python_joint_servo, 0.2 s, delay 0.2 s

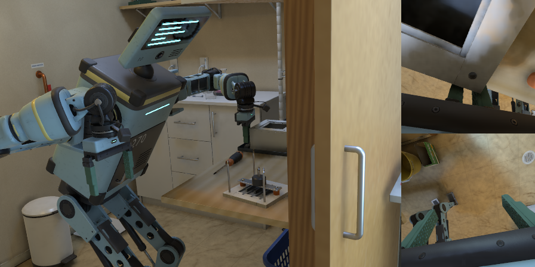R joints 108 104 -55 129 107 -104 39, 295 -467 172, 0 0 -100, -19 -98 0, 110. L joints 125 82 -96 130 -91 88 -132, 373 369 44, -1 0 -100, 1 -100 0, 13. Torso joints 353. Base. Camera 913 -1279 542, -40 88 -26, 92 40 -7
right.servo_j([1.882, 1.823, -0.968, 2.255, 1.863, -1.822, 0.675])
right.gripper.move(0.110)
left.servo_j([2.174, 1.440, -1.679, 2.277, -1.587, 1.533, -2.296])
left.gripper.move(0.013)
torso.move(0.353)
base.move(0.000, 0.000, 0.000)

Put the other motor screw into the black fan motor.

left.servo_j([2.142, 1.439, -1.693, 2.274, -1.620, 1.501, -2.296])
